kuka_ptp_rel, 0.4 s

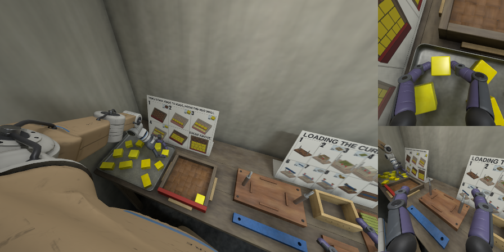R joints -17 31 23 102 -63 21 111, 359 -274 259, 63 77 -14, 77 -63 -1, 126, tips 0 -74 146, 0 74 147. L joints 48 39 -82 18 -48 42 99, 403 426 29, 26 -51 -82, -89 -45 0, 35, tips 0 26 146, 0 -26 147. Torso joints 677. Base. Head 33 45. Camera 82 45 729, 59 39 -71, 55 -84 0

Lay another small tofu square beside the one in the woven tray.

R: PTP_REL {A1 0.01, A2 0.01, A3 0.03, A4 0.05, A5 -0.01, A6 -0.02, A7 0.07}
L: PTP_REL {A1 2.02, A2 -2.15, A3 31.16, A4 -12.62, A5 -20.38, A6 -23.27, A7 -26.94}
L: GRIP(20.3)
